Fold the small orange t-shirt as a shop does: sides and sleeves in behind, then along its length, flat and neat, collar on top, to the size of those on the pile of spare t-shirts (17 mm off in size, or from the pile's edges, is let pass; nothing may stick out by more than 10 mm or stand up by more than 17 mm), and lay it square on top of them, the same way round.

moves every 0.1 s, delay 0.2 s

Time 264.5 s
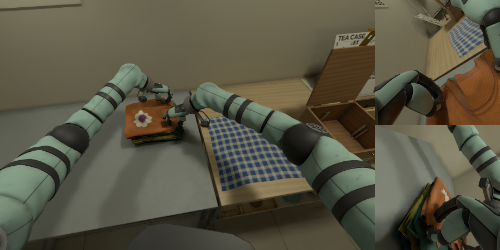C552 R486631356488598518401487501024t513522604i518559605m504559605e563578297 L474630385504600502415504448000t513461598i517451602m504450602e425588306 E508546

Rt503528489i499481493m500490496 Lt500503502i500502500m500498502
Rt500499500i500500501m500499500 Lt500505503m500499502
R501498499t500500501i500499501m500499501 Li500502500
Rt501508498i500492498m500497500 Lt500505502i500500501m500499501
Rt501512496 Lt500508502i500496501m500497500
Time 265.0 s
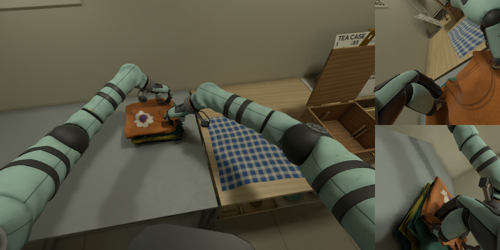C552 R486631356488598518401487501007t513533601i517551604m504554604e563578297 L474630385504600502415504448001t513465602i518452603m504450604e425588306 E508546

Rt500507498i500494498 Lt499510502i500494501m500496500
Rt500502500i500496499m500499500 Li500495501m500497501
Rt500499501i500498500m500500501
Rt500498501i500499500m500501501 Lt500500501i500501501m500502501
Rt500497501i500500501m500501501 Lt501492498i500504499m500502499
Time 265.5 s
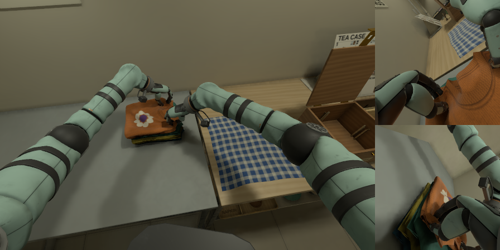C552 R486631356488598518401487501002t513535602i518549604m504550603e563578297 L474630385504600502415504448016t513474604i518446605m504446605e425588306 E508546

Rt499494502i500501501m500500501 Lt500498500i500502500m500503500
Rt500501500i500499500 Lt500496499i500503499m500502499
Rt501511496i500493497m500497499 Lt501487496i500509497m500505498
Rt502517494i499490496m500495498 Lt503476489i499517493m500509496
Rt502517493i499489496m500495498 Lt504472484i499519491m500510495
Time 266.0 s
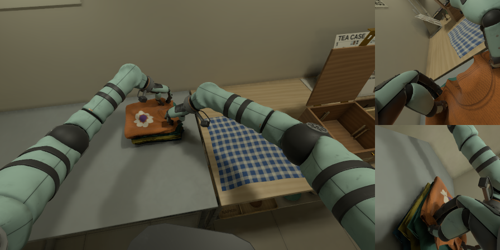C552 R486631356488598518401487501003t513534603i518549604m504550604e563578297 L474630385504600502415504448005t513468603i518451604m504450605e425588306 E508546

Rt504525486i499482492m500492497 Lt504473484i499519491m500509496
Rt504527483i499480490m501491496
Rt505528482i499479489 Lt504472483i499520490m501507497
Rt505528482i499478489m501492496 Li499521489m501507497
Lt504471482i499522489
